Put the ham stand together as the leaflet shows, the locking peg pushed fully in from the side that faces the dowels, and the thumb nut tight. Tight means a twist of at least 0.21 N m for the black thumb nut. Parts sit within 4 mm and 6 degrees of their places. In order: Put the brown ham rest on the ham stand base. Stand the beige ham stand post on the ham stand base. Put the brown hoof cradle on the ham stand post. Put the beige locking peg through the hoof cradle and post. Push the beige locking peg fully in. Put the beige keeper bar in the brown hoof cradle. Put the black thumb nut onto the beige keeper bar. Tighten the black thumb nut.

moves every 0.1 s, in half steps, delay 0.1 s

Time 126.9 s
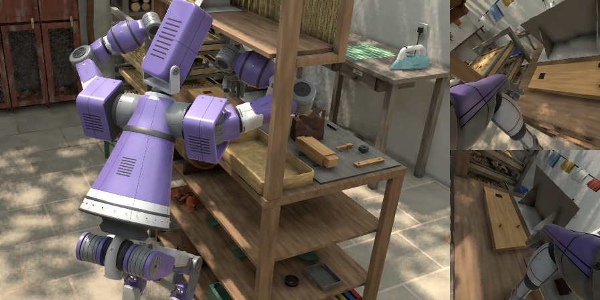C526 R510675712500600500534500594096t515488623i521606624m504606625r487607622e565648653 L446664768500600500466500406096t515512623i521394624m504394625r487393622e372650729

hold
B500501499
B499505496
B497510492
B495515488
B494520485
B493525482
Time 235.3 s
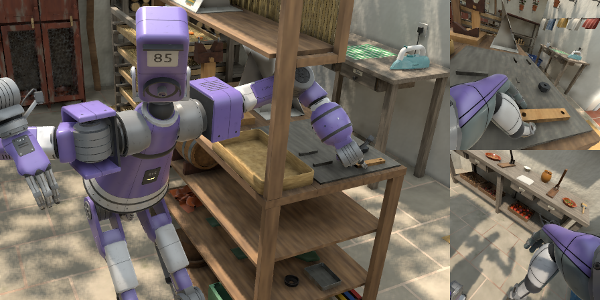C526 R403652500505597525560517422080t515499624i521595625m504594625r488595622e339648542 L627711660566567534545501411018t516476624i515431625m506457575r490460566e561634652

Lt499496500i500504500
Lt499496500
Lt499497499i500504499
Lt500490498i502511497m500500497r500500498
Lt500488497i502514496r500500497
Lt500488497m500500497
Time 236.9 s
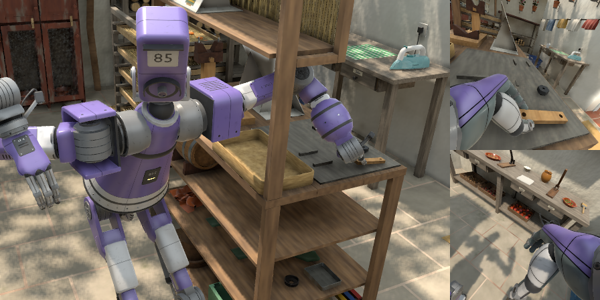C526 R403652500505597525560517422080t515499624i521595625m504594625r488595622e339648542 L627707660566567534545501411010t515471624i515437625m507457564r490458556e560631652

Lt501495499m500499500r500500501
Lt501494499m500500501
Lt501490498i501509498
L502498499501500497500t502488497i502511497
L512484488507502486500t501489497m500499499r500500499
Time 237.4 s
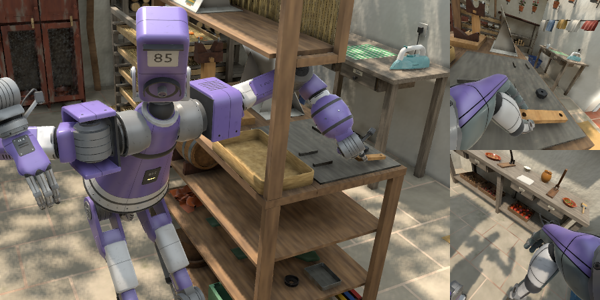C526 R403652500505597525560517422080t515499624i521595625m504594625r488595622e339648542 L627704660566566534545501411010t516471624i515437625m507456564r490457557e559628651

L520470473512506470500i502511497
L525454460516514459500t501491498i501510498r500499499
L527440450517520452500t501492498i501509498
L523430450516524449500t501491498i501510497e504502494
L516430455514526449500i501509497
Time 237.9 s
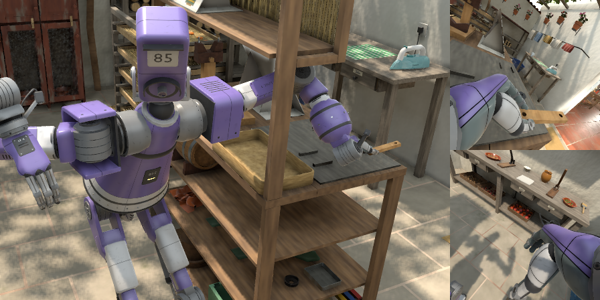C526 R403652500505597525560517422080t515499624i521595625m504594625r488595622e339648542 L634692650587537532534500406010t516471624i515437626m507455563r490457556e561630650

L511436466512520455500t500492498
L507448477510514464500i501508498
L503472488506508480500t501491498i502509498
L501490497t501493498i501507498
Lt501495499i501505499m500501501r500501501
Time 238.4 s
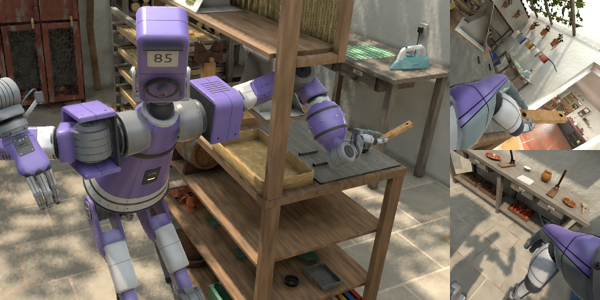C526 R403652500505597525560517422080t515499624i521595625m504594625r488595622e339648542 L636678643598506520520499402011t516471624i516437626m507455563r490457556e561628648

Lt500496499m500501503r500501502
Lr500501503 B499500501
Lm500500503 B499499505
Li500505499r500501502 B498497514
B496494525
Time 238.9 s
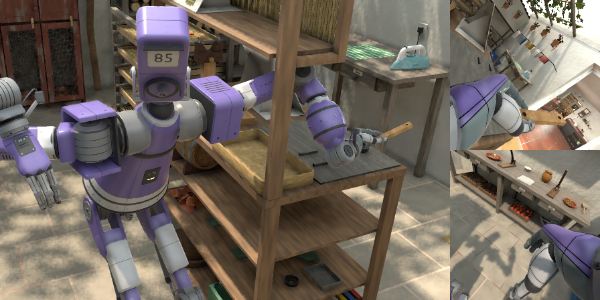C526 R403652500504597525561517423080t515499624i521595625m504594625r488595622e339648541 L636678646597506522522499402011t516472624i516437626m507456566r490458559e561628649

B495491535
B494488544
B492486553
B491485561
B491484566
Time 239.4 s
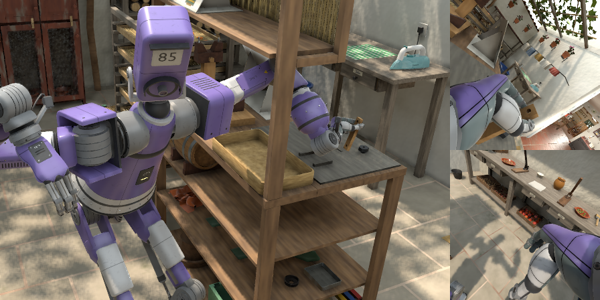C526 R413652494500597526573518434080t515499624i521595625m504594625r488595622e343648526 L619678675593506537537500407011t516472624i515436626m507456567r490459560e547628664

B491482571
B490480577
B489480579
B489480580
B489480580
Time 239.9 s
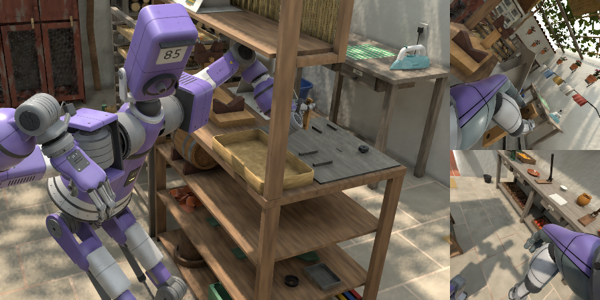C526 R433652488493597525588517457080t515499624i521595625m504594625r488595622e356648499 L581678719579506561561499421010t516472624i515437626m507456567r490459560e515628688

B490480579
B490481576
B490481573
B491483565
L502500499502498499500 B492485559
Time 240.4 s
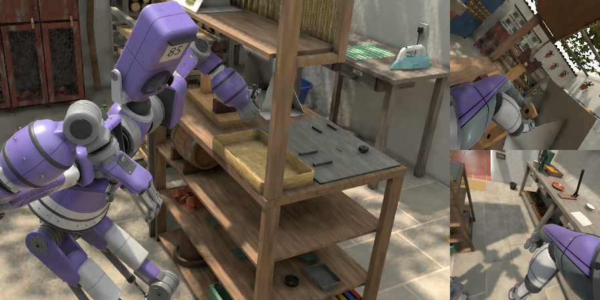C526 R454652487486597522597518483080t515499624i521595625m504594625r488595622e378648476 L531678750559506581581499441010t516471624i515437626m507456567r490459560e475628703

B493487553
L500502500 B494489544
B495492535
B496494524
B497497514
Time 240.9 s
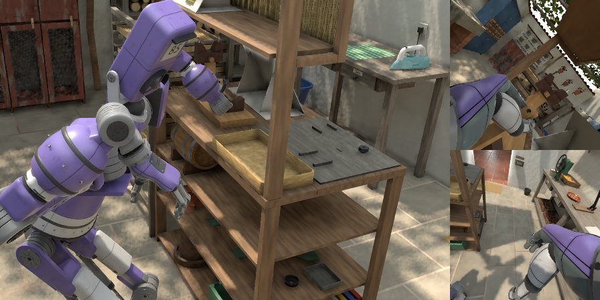C526 R467652489483597519598517500080t515499624i521595625m504594625r488595622e394648465 L498677762544505590590500456010t516472624i515437626m507456567r490459560e449629706

hold
hold
hold
hold
hold
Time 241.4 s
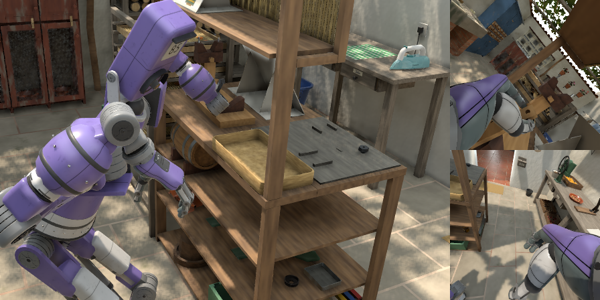C526 R468652490483597519598517501080t515499624i521595625m504594625r488595622e396648464 L495678763542505591591500458011t516472624i515437626m507456567r490459560e445629706

hold
hold
L480514523497516504500
L458528548493532508500
L445534561486542513500
L441540567482548517500
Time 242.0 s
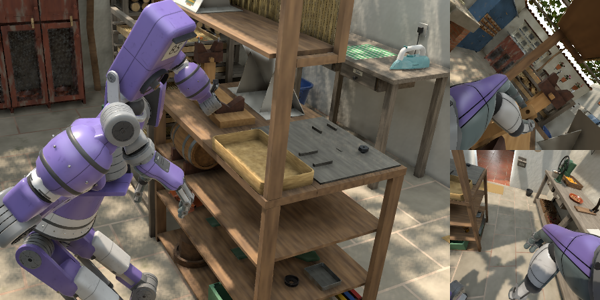C526 R468652490483597519598517501080t515499624i521595625m504594625r488595622e396648464 L491681767552508585585501448011t516472624i515437626m507456567r490459560e444624704

L444542566479548521500
L451544560474544525500
L462548551471536533500t502495499i501506498
L471548542473530537500
L480544533477524535500
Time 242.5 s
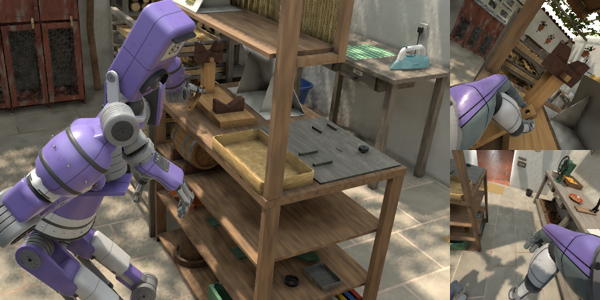C526 R468652490483597519598517501080t515499624i521595625m504594625r488595622e396648464 L479693782577536554557502418011t516472624i515437626m507456567r490459560e441617702

L488534521480516529500t500491498i501509497m500500499r500500499
L492520512489510518500t500485496i502514495m500500498r500499498
L497506504t501482495i503516495m500500497
Lt501486496i502512496r500499498
Lt500491498i501508498m500499498r500499498
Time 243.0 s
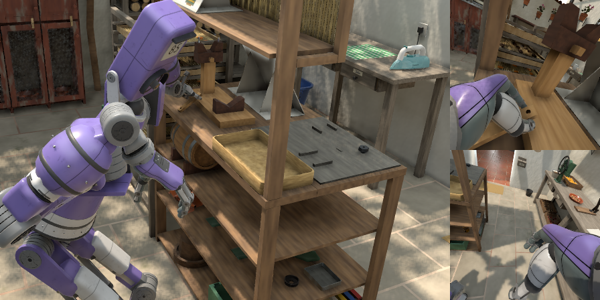C526 R468652490483597519598517501080t515499624i521595625m504594625r488595622e396648464 L476702787573558536544500410010t517472624i515438625m507456565r490458558e440619703

Lt500492498i501508498
Li501508498
L502500499t500493498i501508498
Lt500494499i501507498
L502500499m499501501r500501501
hold
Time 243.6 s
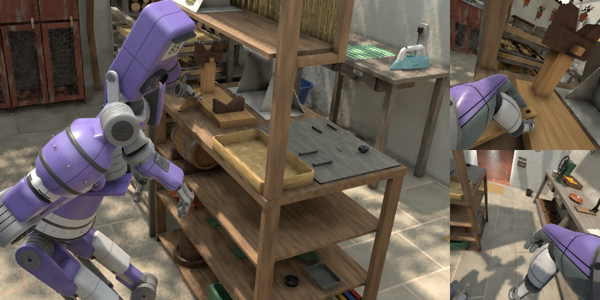C526 R468652490483597519598517501080t515499624i521595625m504594625r488595622e396648464 L476702787573558536545500410011t516472624i515437625m507455563r490457556e440619703

Li501506499m500501502
Lr500500501
L496482495t500494499i500505499
L487452486502502499500t500496499m500500501r500500502
L488424484503506496500m500500502r500501502e470444474
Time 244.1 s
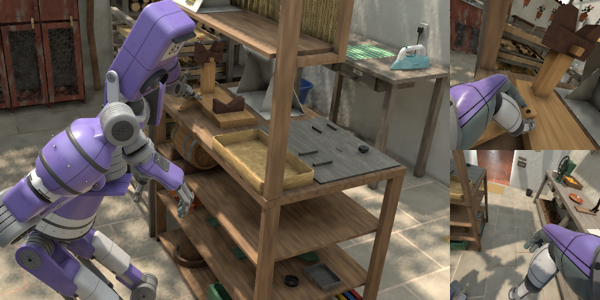C526 R468652490483597519598517501080t515499624i521595625m504594625r488595622e396648464 L476701787573558536545500410011t516472625i515437626m507456565r490458558e440618702

L496414486503506492500
L514418496503506488500i501505499
L536428507506504484500i501504499m500500501r500500501
L559450517509502481500t500497499m500500502
L575474524511502475500i500504499r500500501
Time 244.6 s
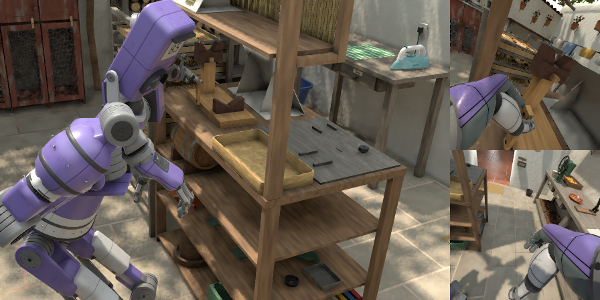C526 R467652490483597519598517501080t515499624i521595625m504594625r488595622e396648464 L478680784579550535541500409011t516472624i515437626m507456567r490459560e434606696

L582496528511502475500t501496499
L585504531511500477500t501495499i500504499
L588506532510500478500t501494499i501506498m499500499
L586506533509500481500t500493499i501507498m500500498r500500499e521574530
L584506534507500486500t500492499i501508498m500500497r500499497
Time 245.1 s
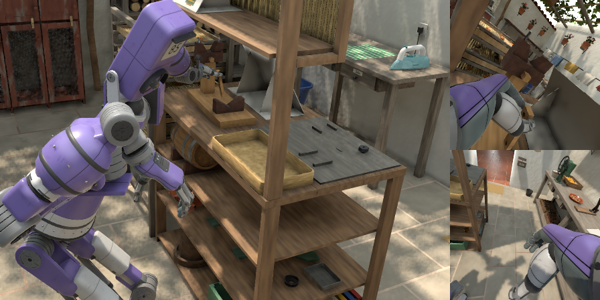C526 R468652490483597519598517501080t515499624i521595625m504594625r488595622e396648464 L500676792588528538539500408010t516472624i515437625m507456568r490459561e441618702

L581508533506500489500t500491498i501508498m500500497
L571510529503500492500t501490497i501509497m500500497r500499497
L550510521502498495500t501493498i501507498m500499498
L529506515t501495499i501505499
L511502508t501493498i501507498m500500501r500500501
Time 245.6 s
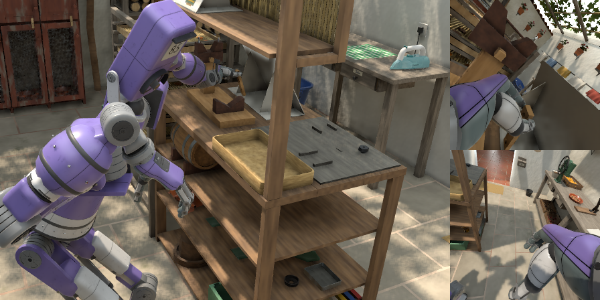C526 R468652490483597519598517501080t515499624i521595625m504594625r488595622e396648464 L520678800590518539540500408010t516472624i515437625m507456564r490457557e446638708

Li501508498m500500501r500500501
Lt500496499i500505499
Lm500500502r500501501
L489510496r500501502
L468528488499500503500m500500502
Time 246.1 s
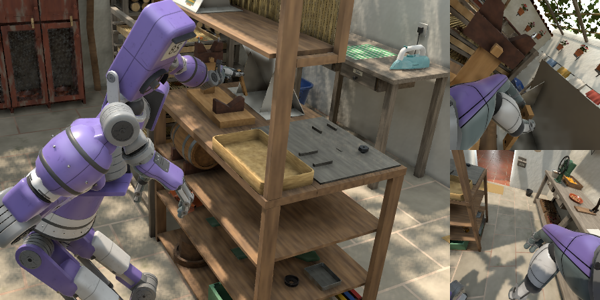C526 R468652490483597519598517501080t515499624i521595625m504594625r488595622e396648464 L521678801590518539540500408011t516472624i515437626m507456565r490458558e446641708

L451538481498500505500
L440536480496500506500
L435534479496500506500
L435534479498500505500
L437536479498500505500t500494499i501506498
